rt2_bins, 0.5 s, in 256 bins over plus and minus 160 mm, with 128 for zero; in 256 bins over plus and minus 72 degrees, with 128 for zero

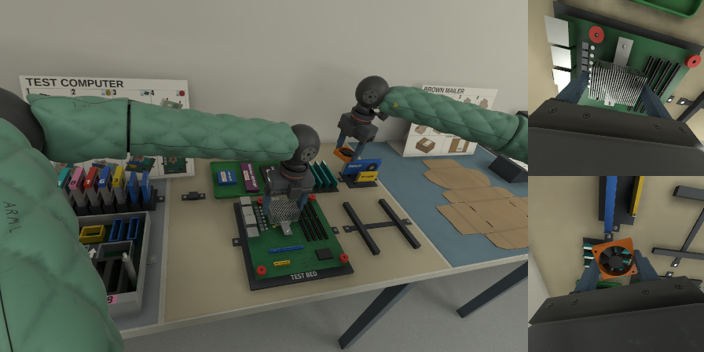R 812 -251 933, 0 0 -100, -94 -35 0, 59. L 649 13 873, -1 0 -100, 1 -100 0, 91. Base. Camera 208 247 1380, 72 -27 -64, -23 -96 14

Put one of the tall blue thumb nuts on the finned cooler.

0 128 128 128 128 128 128 132 141 133 157 128 128 140 45 128 128 128
